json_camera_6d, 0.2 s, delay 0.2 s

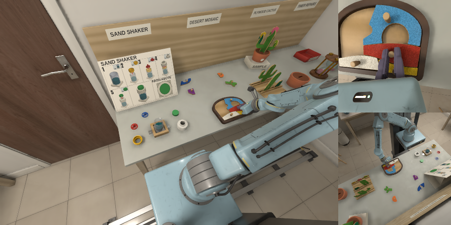R 445 -40 804, -37 4 93, 82 -46 34, 12. Base. Camera 649, 0 -61 -79
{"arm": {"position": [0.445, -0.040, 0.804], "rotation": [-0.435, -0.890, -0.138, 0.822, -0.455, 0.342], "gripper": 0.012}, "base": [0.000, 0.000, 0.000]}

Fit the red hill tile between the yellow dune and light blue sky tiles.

{"arm": {"position": [0.446, -0.040, 0.804], "rotation": [-0.436, -0.889, -0.138, 0.822, -0.456, 0.342], "gripper": 0.026}, "base": [0.000, 0.000, 0.000]}
